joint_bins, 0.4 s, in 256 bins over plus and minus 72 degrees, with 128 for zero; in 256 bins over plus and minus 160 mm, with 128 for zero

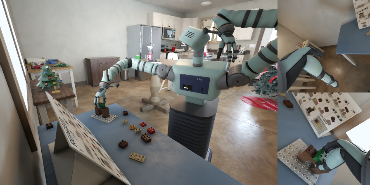R joints 50 103 -40 100 102 -47 29, 571 -459 821, 2 -1 -100, 100 9 2, 32, tips 13 17 104, 20 62 105, 6 61 105. L joints 170 72 -82 123 -122 154 -129, 330 151 1136, 0 0 -100, -82 -57 0, 81, tips 13 10 103, 18 -89 104, 3 -90 105. Torso joints 103. Base. Camera 1060 188 1194, -77 -54 -34, -58 82 0

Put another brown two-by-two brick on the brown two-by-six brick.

128 128 128 128 128 127 128 129 128 126 128 128 130 128 127 131 128 128 128 128 128 128 128 128 255 128 128 128 128 128 128 128 128 128 128 128 128 128
